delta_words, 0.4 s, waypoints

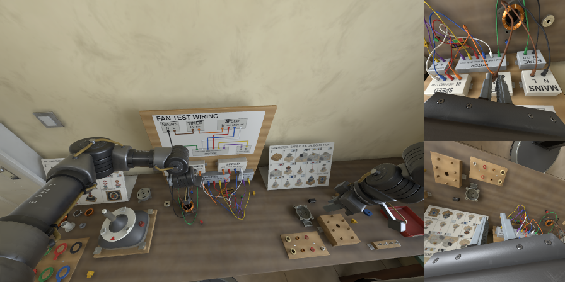R 426 511 224, -11 98 16, -84 -1 -55, 28. L -86 619 397, 7 87 50, -96 -7 27, 11. Base. Camera 863, 0 67 75, 100 0 0

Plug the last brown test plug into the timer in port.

R right 0 L left 13 down 16 away 46 tipaway 3 ccw 18 tipright 4 close 11 B500500500
